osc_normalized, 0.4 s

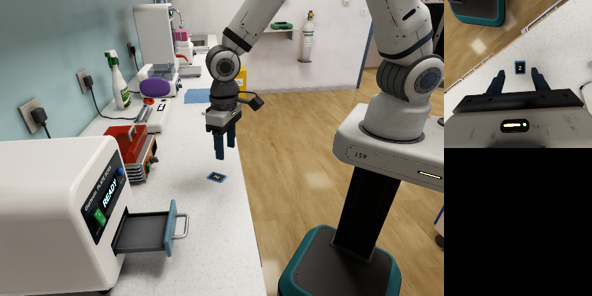R 415 -331 102, 0 0 -100, 98 19 0, 57. Camera 869 28 453, -66 -54 -52, -61 79 -4

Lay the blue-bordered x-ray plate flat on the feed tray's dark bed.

[0.007, -0.031, -0.122, 0.005, -0.001, -0.037, -0.01]
